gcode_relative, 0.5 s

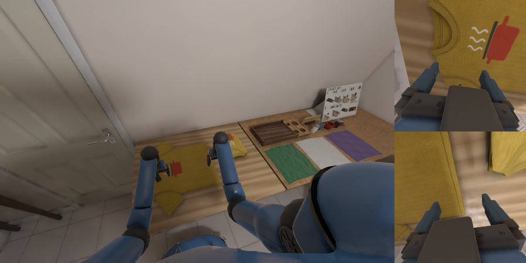R 504 -251 86, 0 0 -100, 0 -100 0, 94. L 502 103 86, 0 0 -100, 0 -100 0, 94. Base. Camera 109 -20 819, 67 -18 -72, -26 -97 0

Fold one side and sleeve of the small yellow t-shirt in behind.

M100 (base) 43.7 -17.1 0.6
